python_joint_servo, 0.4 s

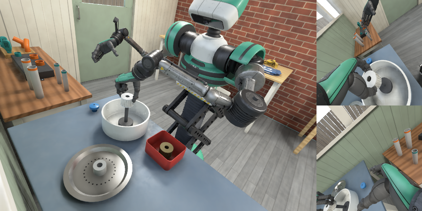R joints -6 38 41 125 -99 70 -120, 450 -337 216, 34 86 -38, 87 -45 -23, 96, tips 15 -12 123, 21 106 124, 4 106 125, -13 107 122, -28 104 102. L joints 84 33 -70 98 87 -68 -11, 496 -18 159, 0 0 -100, -29 96 0, 47, tips 15 -15 124, 24 -76 125, 6 -78 125, -10 -43 56, -22 -42 51. Torso joints 235. Camera 821 488 533, -59 -59 -55, -77 62 16
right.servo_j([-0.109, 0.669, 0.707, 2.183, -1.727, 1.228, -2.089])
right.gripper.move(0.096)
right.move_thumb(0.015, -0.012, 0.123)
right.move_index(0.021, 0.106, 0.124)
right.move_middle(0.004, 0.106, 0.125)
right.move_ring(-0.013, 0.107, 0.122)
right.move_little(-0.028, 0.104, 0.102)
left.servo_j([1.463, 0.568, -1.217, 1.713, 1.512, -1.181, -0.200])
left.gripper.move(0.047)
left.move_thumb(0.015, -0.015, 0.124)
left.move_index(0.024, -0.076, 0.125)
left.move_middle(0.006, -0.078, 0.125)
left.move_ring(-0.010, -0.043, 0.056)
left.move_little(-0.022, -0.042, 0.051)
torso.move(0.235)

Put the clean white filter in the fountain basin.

left.servo_j([1.421, 0.575, -1.235, 1.717, 1.481, -1.145, -0.213])
left.gripper.move(0.032)
left.move_thumb(0.016, -0.028, 0.122)
left.move_index(0.023, -0.070, 0.124)
left.move_middle(0.006, -0.070, 0.124)
left.move_little(-0.021, -0.041, 0.052)
